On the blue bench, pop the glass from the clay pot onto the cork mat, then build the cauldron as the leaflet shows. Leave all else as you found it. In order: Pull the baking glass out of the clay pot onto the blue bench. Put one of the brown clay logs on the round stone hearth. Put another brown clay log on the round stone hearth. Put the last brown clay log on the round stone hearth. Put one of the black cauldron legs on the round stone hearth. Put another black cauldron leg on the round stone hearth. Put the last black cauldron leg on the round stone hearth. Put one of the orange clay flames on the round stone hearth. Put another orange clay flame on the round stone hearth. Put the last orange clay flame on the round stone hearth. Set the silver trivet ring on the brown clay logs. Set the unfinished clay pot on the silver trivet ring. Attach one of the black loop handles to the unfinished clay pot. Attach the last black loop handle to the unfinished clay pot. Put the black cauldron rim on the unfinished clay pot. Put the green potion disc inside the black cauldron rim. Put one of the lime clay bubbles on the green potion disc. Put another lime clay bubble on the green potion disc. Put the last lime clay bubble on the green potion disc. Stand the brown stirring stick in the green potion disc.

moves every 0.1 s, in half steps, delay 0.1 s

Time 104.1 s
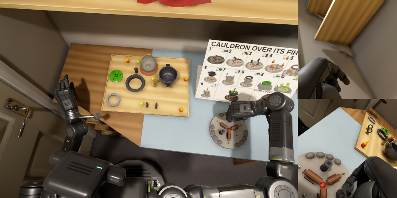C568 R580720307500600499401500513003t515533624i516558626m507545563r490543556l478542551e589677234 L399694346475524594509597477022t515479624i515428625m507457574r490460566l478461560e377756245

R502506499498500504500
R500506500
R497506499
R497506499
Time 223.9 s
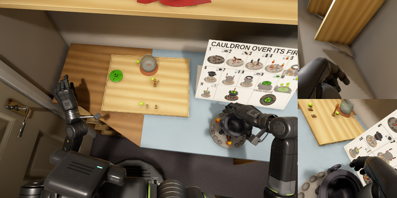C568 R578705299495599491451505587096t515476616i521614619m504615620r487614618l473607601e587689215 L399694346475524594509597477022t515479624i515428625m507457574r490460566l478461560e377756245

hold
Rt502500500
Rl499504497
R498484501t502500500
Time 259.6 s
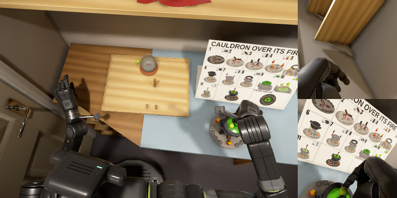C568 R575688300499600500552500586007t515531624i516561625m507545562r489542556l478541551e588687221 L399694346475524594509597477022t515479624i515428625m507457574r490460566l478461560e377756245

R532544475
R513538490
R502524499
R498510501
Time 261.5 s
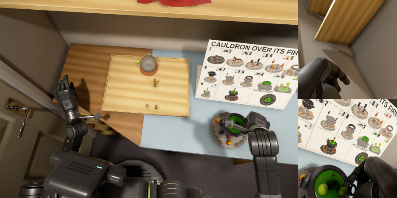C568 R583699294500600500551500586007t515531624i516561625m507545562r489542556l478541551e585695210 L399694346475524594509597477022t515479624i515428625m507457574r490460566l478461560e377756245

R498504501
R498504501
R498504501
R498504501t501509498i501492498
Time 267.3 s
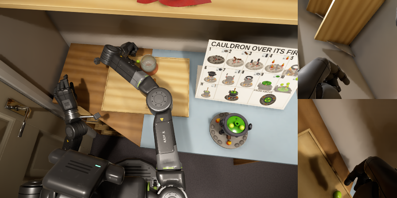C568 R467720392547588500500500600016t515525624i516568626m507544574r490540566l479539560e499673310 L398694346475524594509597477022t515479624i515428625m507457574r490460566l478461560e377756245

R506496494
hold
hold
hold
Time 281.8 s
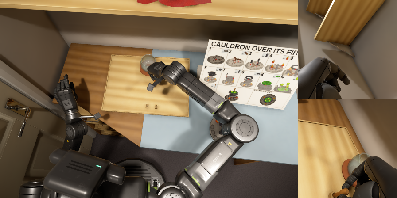C568 R494714356500600500439500580002t515533624i517556625m507544568r490540560l479540554e567672284 L399694346475524594509597477022t515479624i515428625m507457574r490460566l478461560e377756245

R499466498m500500497r500501497l500501498
R515454487
R544456468m500500497l500501498
R569462451m500501498r500501499e547490441
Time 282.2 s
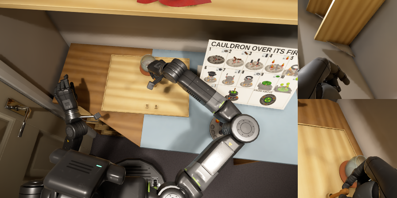C568 R495708355500600500439500580002t515533624i517556625m507544565r490541558l479541552e568670283 L398694346475524594509597477022t515479624i515428625m507457574r490460566l478461560e377756245

R583462440e554494425
R589464437e551500420
R589466437r499501499
R587468438
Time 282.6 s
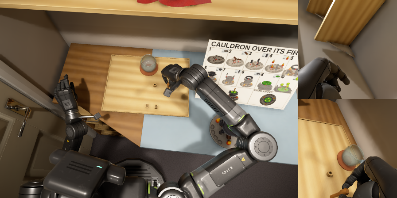C568 R512701343500600500440500580003t515533624i517556625m507545563r490542557l478542551e578669268 L399694346475524594509597478022t515479624i515428625m507457574r490460566l478461560e377756245

R589466437
R587466438
R589466437
R587468438
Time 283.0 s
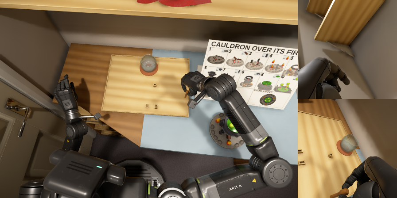C568 R531694330500600500440500580003t515533624i517556625m507545563r490542556l478542551e586672250 L399694346475524594509597477022t515479624i515428625m507457574r490460566l478461560e377756245

R589468437
R589468437
R590468436
R589470437
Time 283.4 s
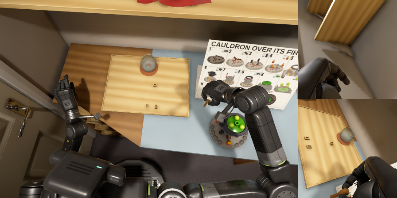C568 R552687315500600500440500580003t515533624i517556625m507545563r490542556l478542551e589676231 L399694346475524594509597477022t515479624i515428625m507457574r490460566l478461560e377756245

R590474439
R584478442t502510497e501516462
R574484448e500516472
R558494460e499514478
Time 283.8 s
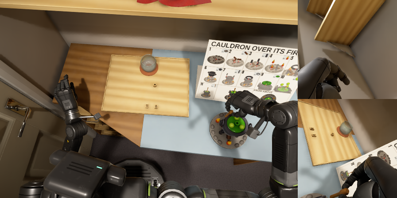C568 R571682302499600500439499580003t515533624i517556625m507545563r490542556l478542551e589679222 L399694346475524594509597477022t515479624i515428625m507457574r490460566l478461560e377757245

R539504475
R520508486
R506504494
hold
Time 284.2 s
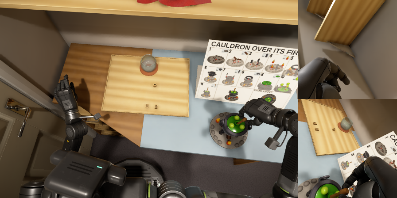C568 R579683297500600500439500580003t516533624i517556625m507545563r490542556l478542551e588680219 L399694346475524594509597477022t515479624i515428625m507457574r490460566l478461560e377757245

R498498501
hold
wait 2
R498498504
hold
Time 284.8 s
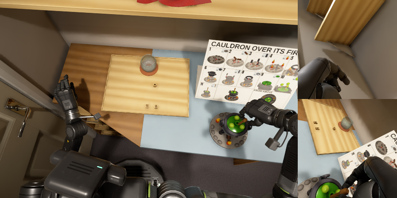C568 R579683297500600500439500580003t516533624i517556625m507545563r490542556l478542551e588680219 L399694346475524594509597477022t515479624i515428625m507457574r490460566l478461560e377757245

hold
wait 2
R495498503
R494500506
R495504507
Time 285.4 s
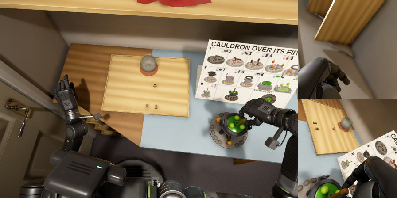C568 R578683298500600500439500580003t516533624i517556625m507545563r490542556l478542551e588680219 L399694346475524594509597477022t515479624i515428625m507457574r490460566l478461560e377757245

R499508505
R499510503
R498510501
R497510499
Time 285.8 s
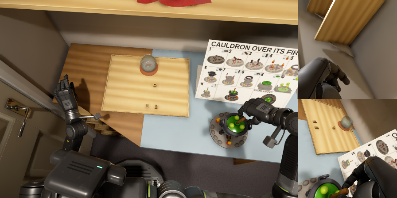C568 R578686299500600500440500580003t516533624i517556625m507545563r490542556l478542551e588680219 L399694346475524594509597477022t515479624i515428625m507457574r490460566l478461560e377757245

R497510499
R497508499
R497506499
hold
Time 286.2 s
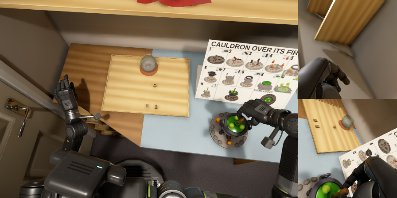C568 R578688298500600500439500580003t516533624i517556625m507545563r490542556l478542551e588681217 L399694346475524594509597477022t515479624i515428625m507457574r490460566l478461560e377757245

hold
Rt503510497
Rt501505499i500495498
Rt499500500i500501500
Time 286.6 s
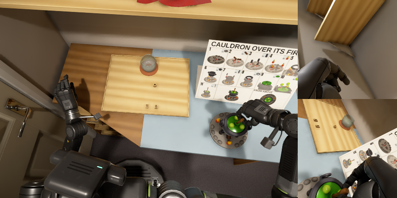C568 R578688298500600500439500580003t516533624i517557625m507545563r490542556l478542551e588681217 L399694346475524594509597477022t515479624i515428625m507457574r490460566l478461560e377757245

Rt499499500
Rt499498500i500501500
R498498501t500498500i500502500
Rt500497500i500503500
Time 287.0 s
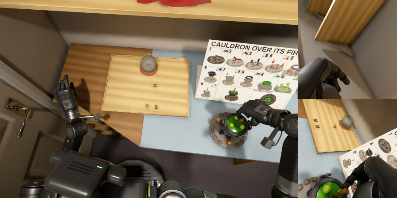C568 R578688298500600500439500580006t515531624i517558625m507545563r490542556l478542551e588681217 L399694346475524594509597477022t515479624i515428625m507457574r490460566l478461560e377757245

Rt500495500i499508500m500500503r500498503l500499503
Rt500496500m500499507r500498506
Rt500498500i499505500m500497506r500498506l501498506
Rm500499506r500500502
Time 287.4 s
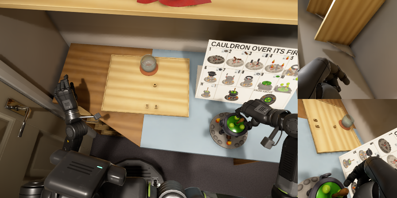C568 R578688298500600500439500580014t515527624i516566625m507544568r490540560l478540554e588681217 L399694346475524594509597477022t515479624i515428625m507457574r490460566l478461560e377757245

Rm500501503r500500502l500500503
Rm499501503r500500502l500500502
hold
Rm500500502r500500502
Rr500500502l501500501
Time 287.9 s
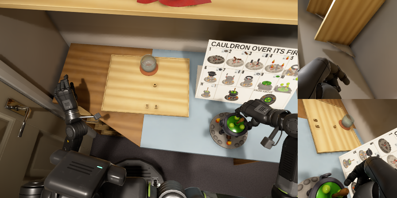C568 R578688298500600500439500580014t515526624i516567625m506544573r490540564l478539559e588681217 L399694346475524594509597477022t515479624i515428625m507457574r490460566l478461560e377757245

R497482499m500500501
R497458499
R495446484
R493450456
